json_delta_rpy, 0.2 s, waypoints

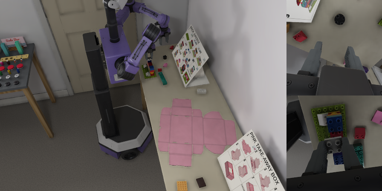R 298 69 127, 0 0 -100, 100 -1 0, 31. L 458 201 142, 0 0 -100, -97 -24 0, 47. Base. Camera -80 -1499 1479, 13 66 -74, 97 -25 -5

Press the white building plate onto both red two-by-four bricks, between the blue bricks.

{"right": {"position": {"x": -0.3, "y": 1.0, "z": 0.9}, "rotation": {"roll": -0.3, "pitch": 0.1, "yaw": 0.5}, "grip": 0.00}, "left": {"position": {"x": -0.8, "y": 1.1, "z": 0.6}, "rotation": {"roll": 0.0, "pitch": 0.0, "yaw": -0.2}}, "base": {"forward": 0.0, "left": 0.0, "turn_left": -3.2}}
